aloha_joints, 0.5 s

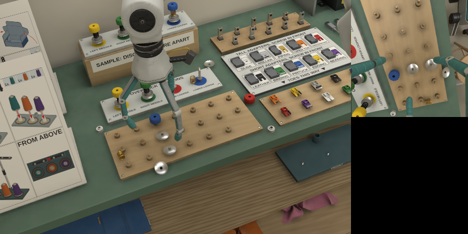R joints 14 118 -50 103 -66 52 116, 309 -579 48, 0 0 -100, 59 81 0, 117, tips 0 -65 200, 56 33 200, -56 32 200. Torso joints 350. Base. Camera 368 112 732, -10 -71 -70, -97 22 -9
[0.246, 2.067, -0.871, 1.803, -1.146, 0.899, 2.016, 0.67, 0.000, -0.065, 0.200, 0.056, 0.033, 0.200, -0.056, 0.032, 0.200, 0.350, 0.000, 0.000, 0.000]

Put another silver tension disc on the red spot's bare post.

[0.271, 2.054, -0.878, 1.817, -1.175, 0.911, 1.841, 0.42, 0.000, -0.041, 0.198, 0.037, 0.021, 0.199, -0.036, 0.020, 0.197, 0.350, 0.000, 0.000, 0.000]
